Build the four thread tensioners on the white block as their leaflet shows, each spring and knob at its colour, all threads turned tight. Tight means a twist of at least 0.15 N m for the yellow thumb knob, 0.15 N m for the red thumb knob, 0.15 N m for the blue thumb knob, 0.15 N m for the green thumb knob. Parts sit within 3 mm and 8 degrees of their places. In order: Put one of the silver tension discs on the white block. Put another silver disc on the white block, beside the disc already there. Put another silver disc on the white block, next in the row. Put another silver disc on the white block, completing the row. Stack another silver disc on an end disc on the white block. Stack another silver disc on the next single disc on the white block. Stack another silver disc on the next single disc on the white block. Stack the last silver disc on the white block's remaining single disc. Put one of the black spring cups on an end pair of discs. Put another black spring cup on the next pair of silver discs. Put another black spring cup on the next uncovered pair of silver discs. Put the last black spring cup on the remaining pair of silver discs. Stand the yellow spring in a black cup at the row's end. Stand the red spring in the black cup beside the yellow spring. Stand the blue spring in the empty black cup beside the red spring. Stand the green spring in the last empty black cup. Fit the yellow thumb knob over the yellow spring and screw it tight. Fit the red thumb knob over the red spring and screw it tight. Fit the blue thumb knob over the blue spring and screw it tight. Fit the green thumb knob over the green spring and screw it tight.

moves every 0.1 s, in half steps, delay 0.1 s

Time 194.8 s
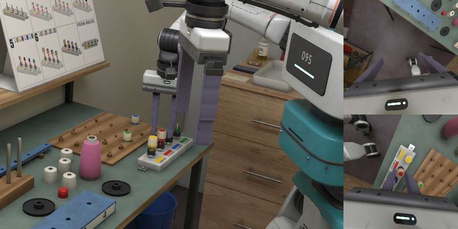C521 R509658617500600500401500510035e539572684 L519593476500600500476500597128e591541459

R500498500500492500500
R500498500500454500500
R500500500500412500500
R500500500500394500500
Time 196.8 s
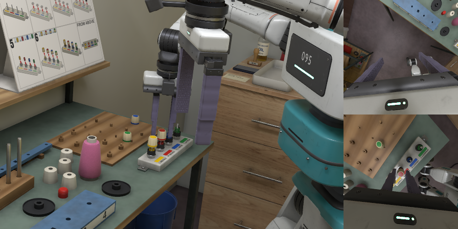C521 R509658617500600500596500528035e539574684 L519593476500600500476500597128e591541459

R500500500500390500500
R500500500500392500500e500500500
R500500500500392500500
R500500500500390500500
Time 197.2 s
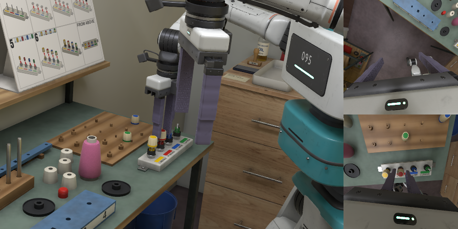C521 R509658617500600500545500589035e539574684 L519593476500600500476500597128e591541459

R500500500500390500500e500500500
R500500500500392500500
R500500500500392500500
R502500501500392500500
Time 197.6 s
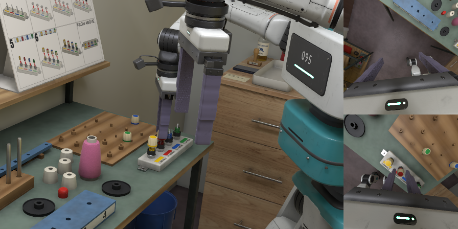C521 R509658617500600500465500594035e540575684 L519593476500600500476500597128e591541459

R500500500500398500500e498496496
R500500500502436501500
R500500500502478501500
hold
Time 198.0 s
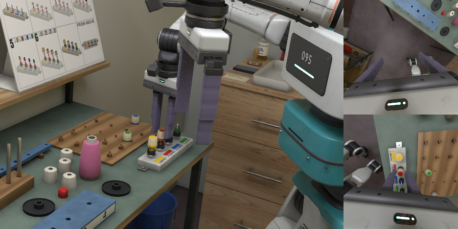C521 R509658617500600500419500559035e540574684 L519593476500600500476500597128e591541459

R500500500500500500465
hold
hold
hold
hold
